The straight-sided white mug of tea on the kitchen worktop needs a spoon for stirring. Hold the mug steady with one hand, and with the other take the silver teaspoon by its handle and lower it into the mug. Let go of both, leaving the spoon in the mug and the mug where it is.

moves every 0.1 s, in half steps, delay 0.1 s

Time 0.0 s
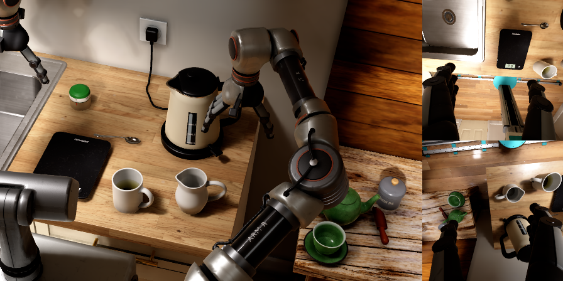C546 R538785535500600500402500521126t500425645i523574647m500574647r477574647e569741459 L403784572500600500598500479126t500576645i523426647m500426647r477426647e348740511

hold
B500501496
B500504486
B500509472
B500513458
B499516447
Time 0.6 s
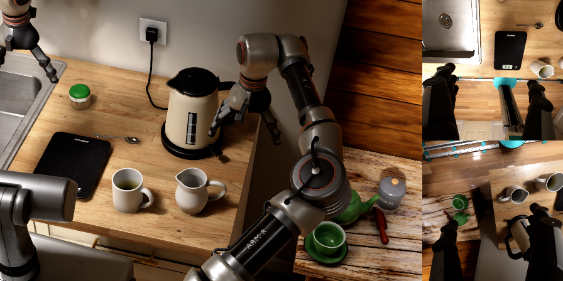C546 R544785529500600500404500527126t500425645i523574647m500574647r477574647e570741454 L411784574500600500596500473126t500576645i523426647m500426647r477426647e351740515

B498518438
B498520432
B496522429
B494522428
B494521430
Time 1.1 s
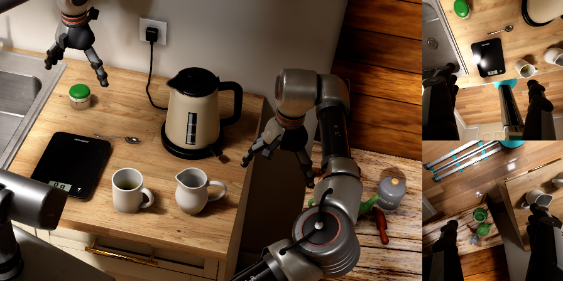C546 R562785500500600500414500550126t500425645i523574647m500574647r477574647e568741422 L444784577500600500586500450126t500576645i523426647m500426647r477426647e371740534

B494518435
B493515443
B494512454
B496509466
B497505479
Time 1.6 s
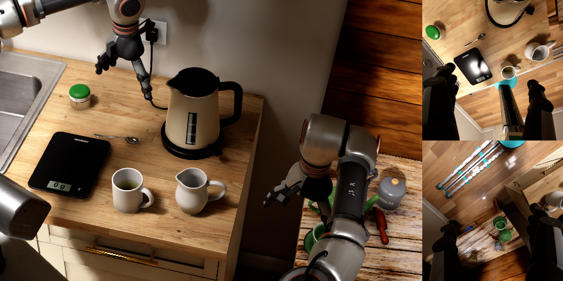C546 R570785470500600500427500568126t500425645i523574647m500574647r477574647e559741390 L472783570500600500573500432126t500576645i523426647m500426647r477426647e393740546

hold
hold
hold
hold
hold
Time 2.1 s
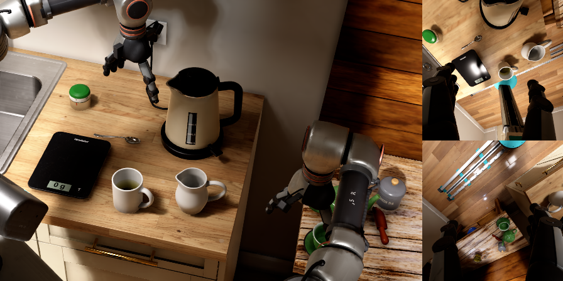C546 R570785466500600500428500570126t500425645i523574647m500574647r477574647e556741386 L475784569500600500572500430126t500576645i523426647m500426647r477426647e396740547

hold
Li500498499r500498499
Li500490495r500490495
Li500486493r500486493
Li500480489r500480489
Li500484491r500484491
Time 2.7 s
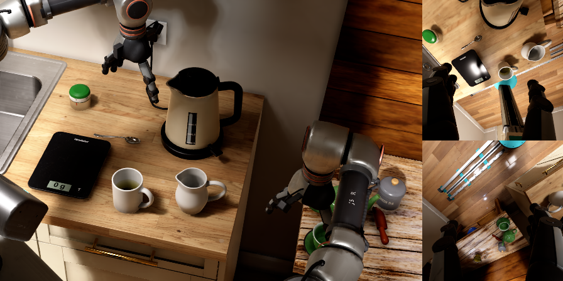C546 R570785466500600500428500570126t500425645i523574647m500574647r477574647e556741386 L475784569500600500572500430126t500576645i523421644m500426647r477421644e396740547

Li500487491r500487491
Li500491492r500491492
hold
Lt500499500m500501500
R485506511502492502500t500506500i500494500m500494500r500494500 L496514510500504500500t500494500m500506500
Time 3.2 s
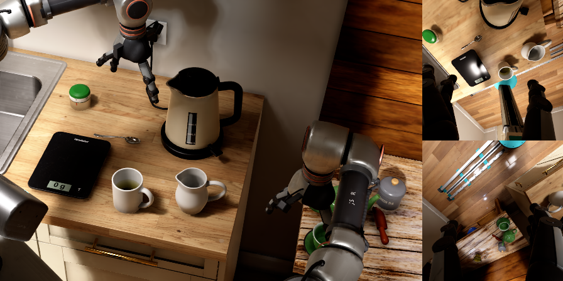C546 R570785466500600500428500570126t500425645i523574647m500574647r477574647e556741386 L475784569500600500572500430126t500576645i523400631m500426647r477400631e396740547

R465514526504478508500t500511500i500489500m500489500r500489500 L491534524500512500500t500488500m500512500
R442522547507464512500t500511500i500489500m500489500r500489500 L482558539500520500500t500488500m500512500
R421530566511452515500t500505501i500501500m500501500r500501500 L477578555500526500500t500490500m500511500
R408536574515446517500t500509502i500497501m500497501r500497501 L475588561500530500500t500492500m500511500
R406536574517444517500t500498499i500498499m500498499r500498499 L475592557500530500500t500494500m500511500
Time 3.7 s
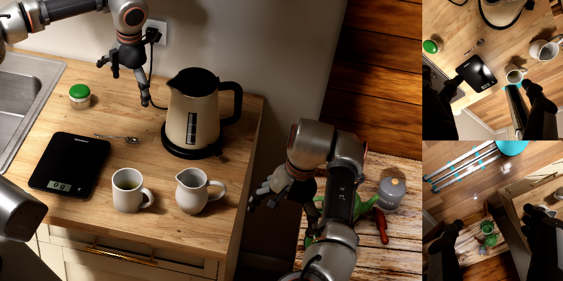C546 R558789476491600504413490549111t500435646i523563647m500563647r477563647e557745392 L471796577500600500561500421106t500563645i523398629m500440647r477398629e394746550

R408536572519444515500t500500498i500497499m500497499r500497499 L477594553500530500500t500494500m500511500
R408536572523446515500t500500498i500498499m500498499r500498499 L480594547500530498500t500494499m500511498
R410538572525446515500t500507501i500497501m500497501r500497501e494538552 L480598543502530498500t500493499m500511493e491544514
R410540572527446513500t500522502i500489502m500489502r500489502 L484602537502530500500t500492499m500512488e498544510
R410542572529448511500t500501500i500499500m500499500r500499500 L486604531500530500500t500491500m500513486e502548508
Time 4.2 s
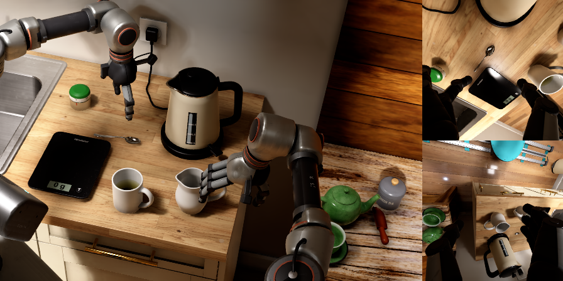C546 R532800497472595513404473495106t500437645i523561647m500561647r477561647e556755407 L465822591500600500535500406080t500555645i523398629m500457645r477398629e391760555

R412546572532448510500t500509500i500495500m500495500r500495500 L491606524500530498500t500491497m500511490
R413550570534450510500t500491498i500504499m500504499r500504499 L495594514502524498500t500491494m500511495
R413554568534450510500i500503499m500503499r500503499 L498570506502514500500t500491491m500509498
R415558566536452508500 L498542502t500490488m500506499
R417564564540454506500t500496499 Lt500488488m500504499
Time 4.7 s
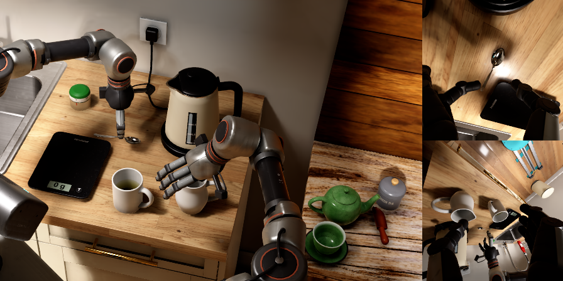C546 R506813516455587521423474442098t500442646i523558647m500558647r477558647e551771423 L463848597500600500512500401050t500542640i523398629m500474631r477398629e393773557

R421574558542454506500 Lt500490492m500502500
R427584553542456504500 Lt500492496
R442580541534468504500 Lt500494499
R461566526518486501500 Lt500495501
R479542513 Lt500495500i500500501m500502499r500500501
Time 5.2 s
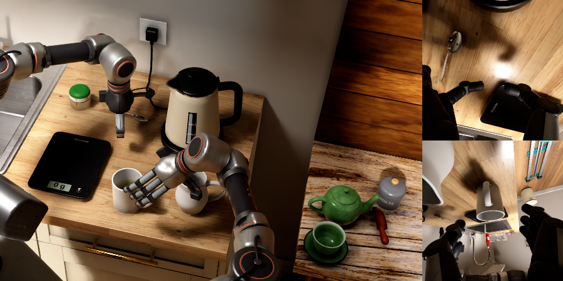C546 R485832532440575528455498411103t500439645i523560647m500560647r477560647e542793435 L463850597500600500512500401032t500528628i523398629m500478631r477398629e393774557

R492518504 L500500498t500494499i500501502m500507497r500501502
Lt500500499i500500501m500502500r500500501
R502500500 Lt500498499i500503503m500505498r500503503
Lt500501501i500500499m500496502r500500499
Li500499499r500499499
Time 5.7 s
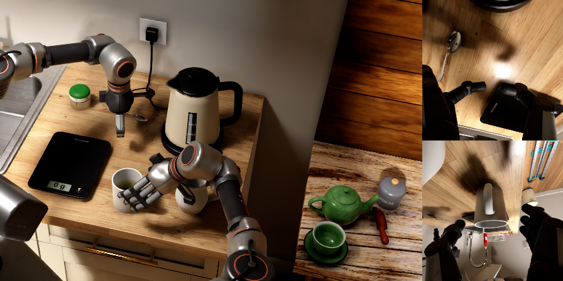C546 R482838533440574530456500410103t500439645i523560647m500560647r477560647e540796436 L463850597500600500512500401024t500523628i523398629m500482629r477398629e393774557

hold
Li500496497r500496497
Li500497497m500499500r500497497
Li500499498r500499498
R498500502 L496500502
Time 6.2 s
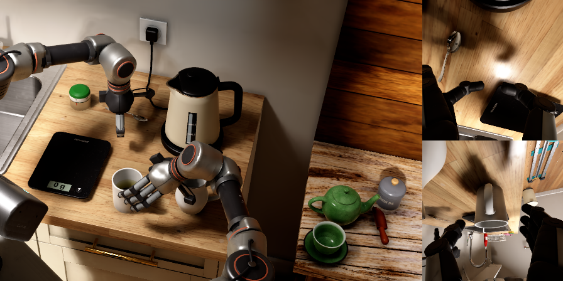C546 R482838533440574530456500410103t500439645i523560647m500560647r477560647e540796436 L463850597500600500512500401027t500523629i523398630m500478631r477398630e393774557

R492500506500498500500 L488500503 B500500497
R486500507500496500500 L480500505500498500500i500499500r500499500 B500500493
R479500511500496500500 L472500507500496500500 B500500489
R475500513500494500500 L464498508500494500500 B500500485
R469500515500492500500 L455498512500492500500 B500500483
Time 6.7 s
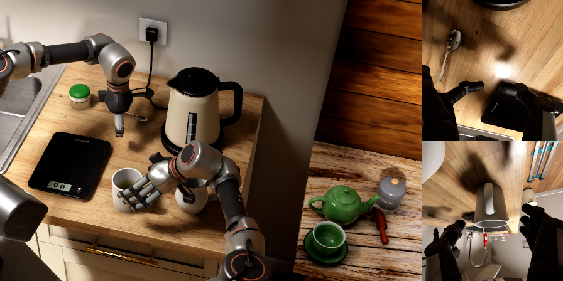C546 R482838534440575530456500410103t500439645i523560647m500560647r477560647e538796436 L462850597500600500511500401028t500524629i523396628m500478631r477396628e392774558

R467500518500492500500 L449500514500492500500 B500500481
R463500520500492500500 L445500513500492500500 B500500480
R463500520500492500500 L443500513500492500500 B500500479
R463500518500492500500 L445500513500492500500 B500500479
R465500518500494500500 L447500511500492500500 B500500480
